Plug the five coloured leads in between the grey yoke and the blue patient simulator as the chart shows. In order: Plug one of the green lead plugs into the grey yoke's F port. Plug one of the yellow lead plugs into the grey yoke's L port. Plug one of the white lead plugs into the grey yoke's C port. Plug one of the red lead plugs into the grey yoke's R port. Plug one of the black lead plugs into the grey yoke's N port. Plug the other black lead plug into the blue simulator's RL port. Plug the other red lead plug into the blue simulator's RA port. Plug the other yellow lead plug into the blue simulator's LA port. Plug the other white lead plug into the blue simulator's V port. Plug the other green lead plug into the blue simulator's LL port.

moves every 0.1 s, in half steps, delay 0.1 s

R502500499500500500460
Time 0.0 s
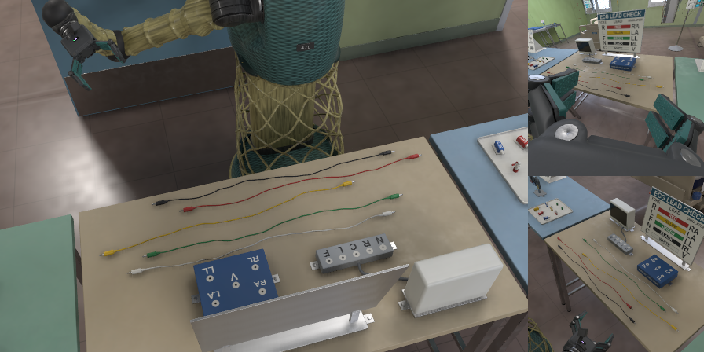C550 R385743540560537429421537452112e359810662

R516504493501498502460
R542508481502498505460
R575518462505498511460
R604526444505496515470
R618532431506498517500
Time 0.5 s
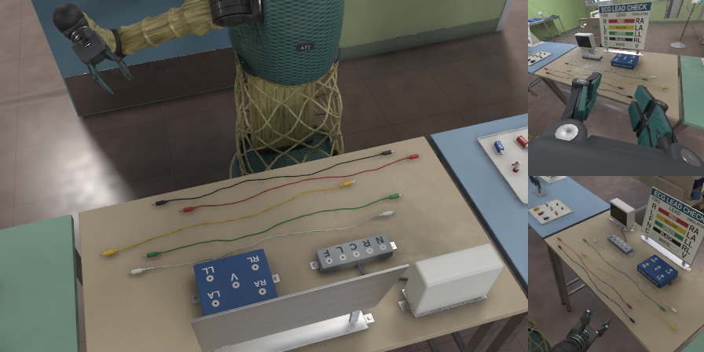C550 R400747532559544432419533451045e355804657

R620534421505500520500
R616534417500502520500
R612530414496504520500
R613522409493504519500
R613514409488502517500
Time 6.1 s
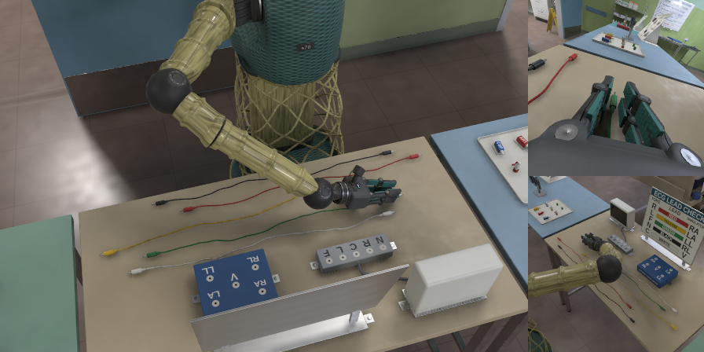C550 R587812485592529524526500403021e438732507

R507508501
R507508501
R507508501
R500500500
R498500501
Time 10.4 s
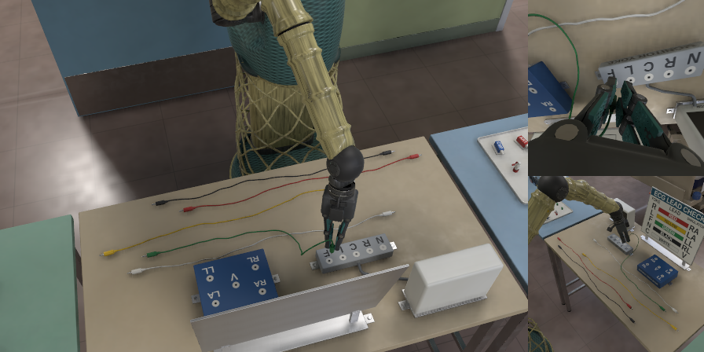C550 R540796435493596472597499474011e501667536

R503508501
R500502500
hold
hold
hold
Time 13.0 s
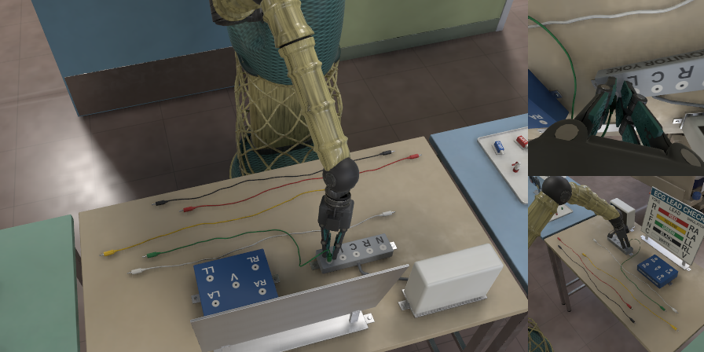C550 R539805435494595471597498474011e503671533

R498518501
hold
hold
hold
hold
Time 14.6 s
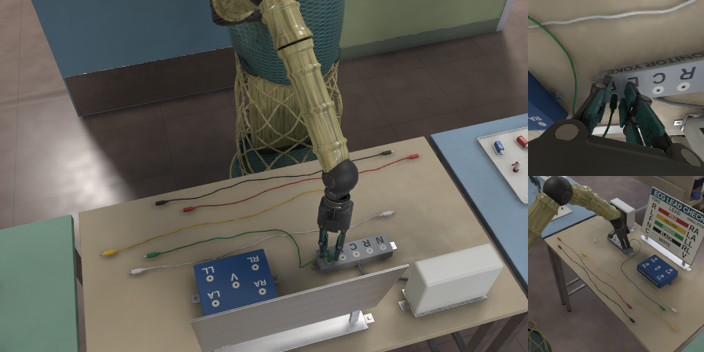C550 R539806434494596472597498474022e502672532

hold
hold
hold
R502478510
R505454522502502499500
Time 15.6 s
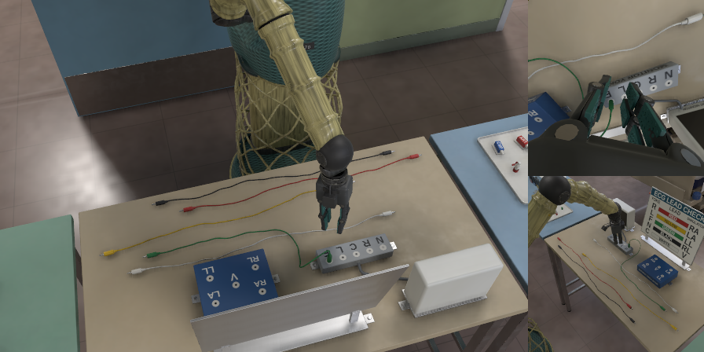C550 R542791450510599491591487460029e483661536

R514478564538522467500e388518476
R510484561538522467500
R509488559537522466516
R511494559537520466500
R511498559538520467500
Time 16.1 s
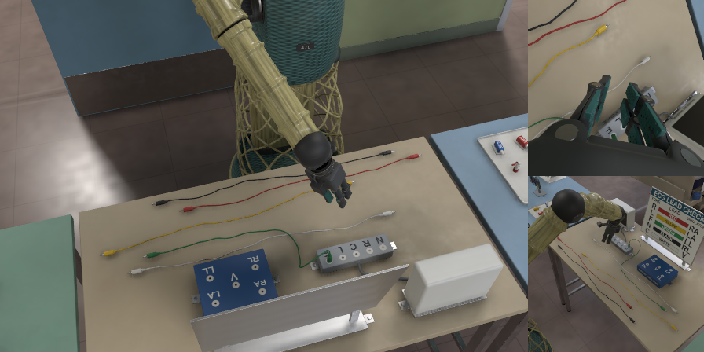C550 R545787467540590517575479437041e456667532

R513502558538522467500
R513504558537522466500
R511508559537522466500
R511512559535522466500
R513518558535522466500
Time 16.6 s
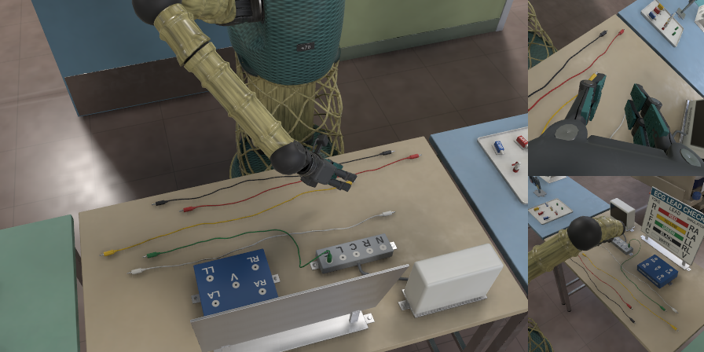C550 R549788483569565532554483417045e431683527

R515526557536522468500
R514540555538522467500
R514554551535520466500
R510564537526516475500
R508566523517512484500e466606483
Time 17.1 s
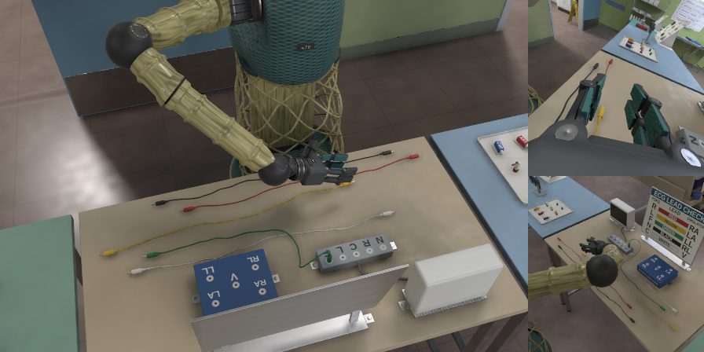C550 R553800496588534532535498406045e413712521

R508556514509506491500e481578487
R502544505
R501524502
hold
hold
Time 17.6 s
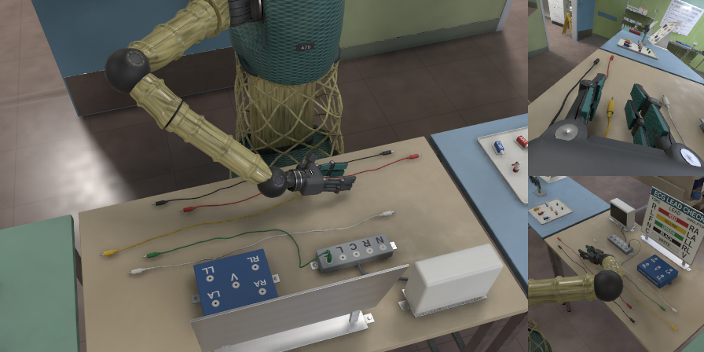C550 R554809498591529531533500405045e411723519

hold
hold
R500502500500500500487
R503508501
R503510501500502500476
R503510501
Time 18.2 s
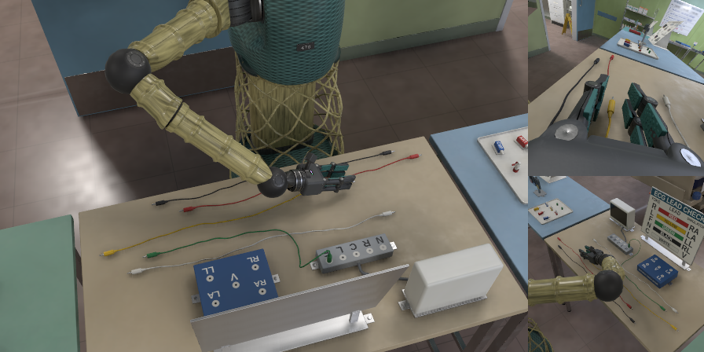C550 R554810498591529531532500405032e411724519

R500510500
R500510500
R503510501
R503510501
R500510500
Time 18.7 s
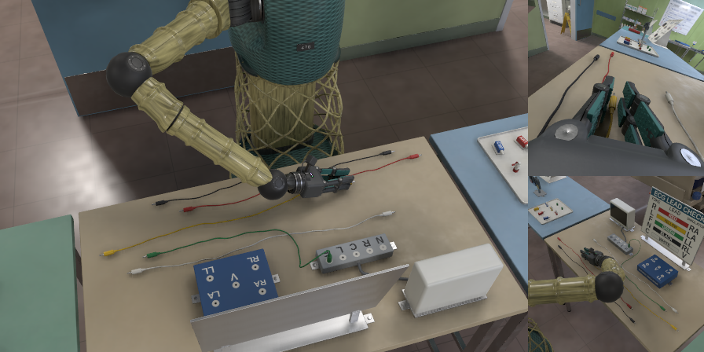C550 R554813498591529530532500405018e411726518

R500510500
R500500500
hold
hold
hold
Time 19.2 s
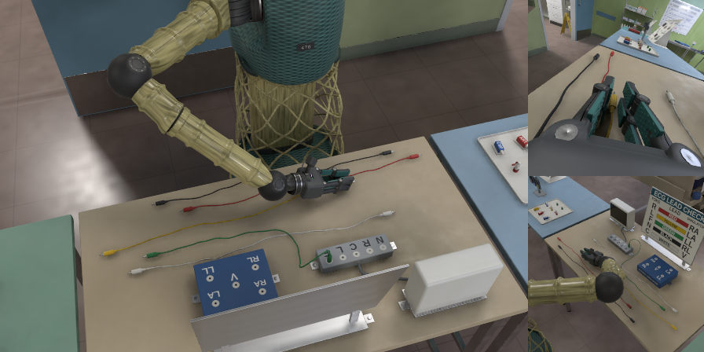C550 R554813498591529530532500405018e411727518

hold
hold
R501502502499500503482
hold
R500502500500500500500
hold
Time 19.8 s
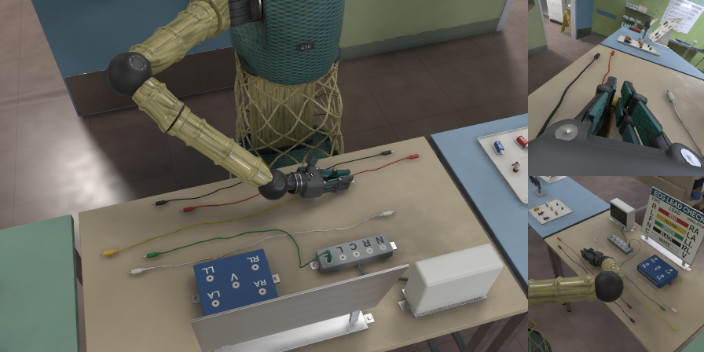C550 R554813498591530530532500405011e411726518

hold
hold
hold
R500480496
R500454489499498503500
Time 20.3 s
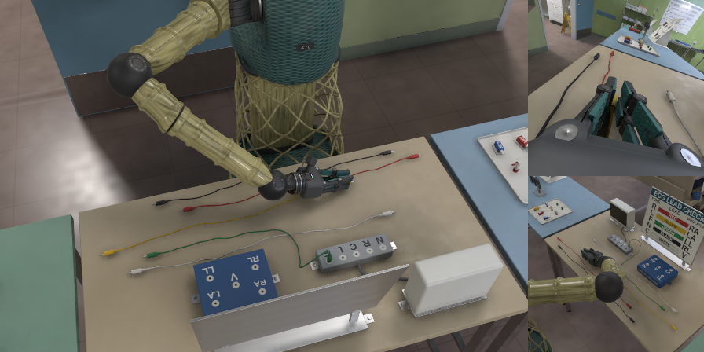C550 R554813498591529530532500405011e411725518

R497430475488492512500e512426512
R498422461479486521500e537390514
R500426452470480527500
R501434445466478531500
R500446443465478534500
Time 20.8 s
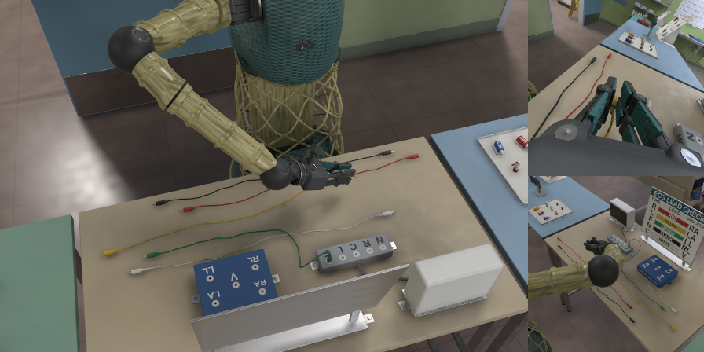C550 R553795488581548533543490410011e423697522

R500454443464478536500
R500462443463476534500
R501468445463476534500
R501474449464476536500
R499478450462476537500
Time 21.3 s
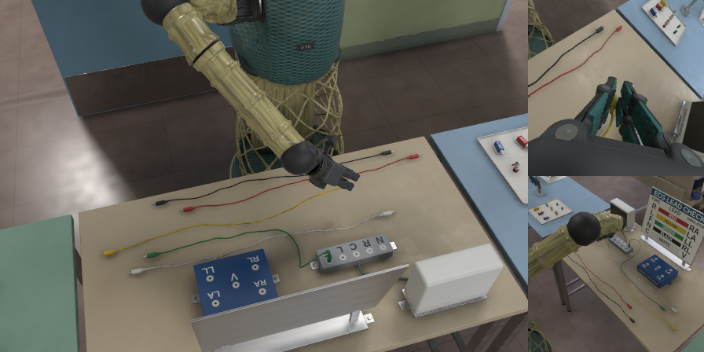C550 R552784473554579527566480427011e450672529

R501484449461478535500
R501488449461478535500e602454531
R500494447463476534500
R498500446463476534500
R497506444461476535500
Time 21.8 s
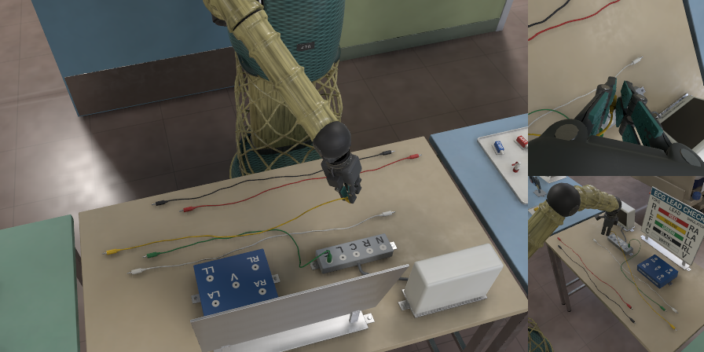C550 R552781459522597505585483451011e476661536

R495512441461478535500
R493526437463478534500
R491542432465478534500
R490556439474484525500
R492566453
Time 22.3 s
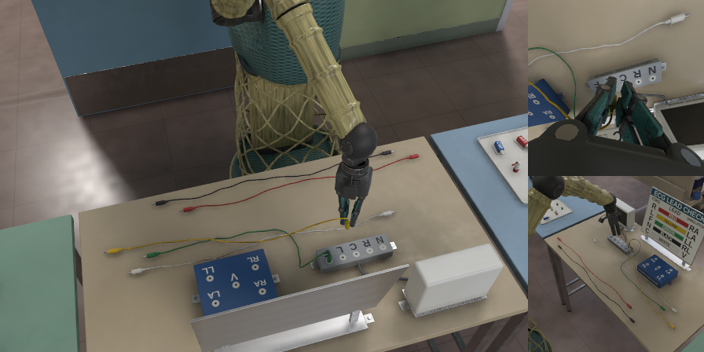C550 R550786444496597477596497471011e499661540

R493560470e513540470
R494546487
R497526499
R503508501
hold
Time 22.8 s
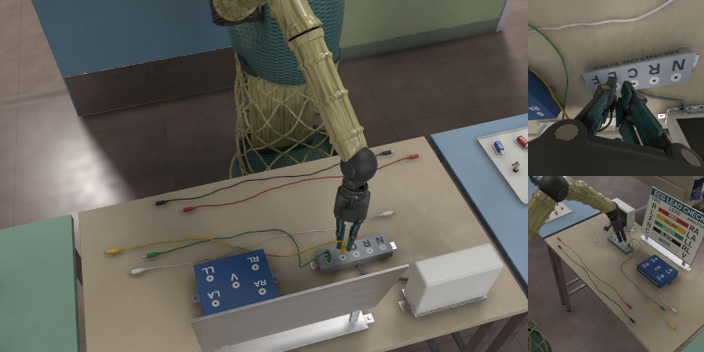C550 R548799437492596472597500474011e506669535

hold
hold
R501500502
hold
hold
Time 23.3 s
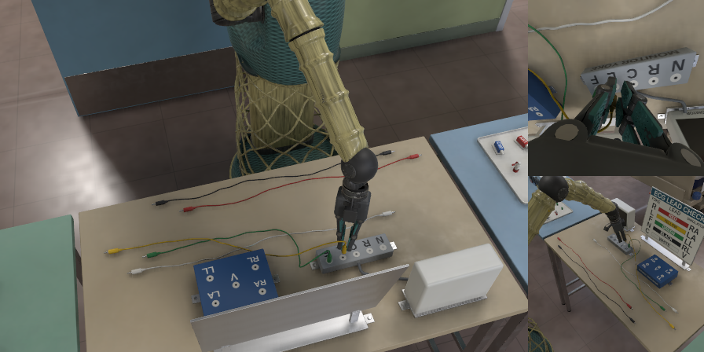C550 R549799437492596472597500474011e506669535

R498506501499500498500
R499512503
R501514502
R500514500
R500514500
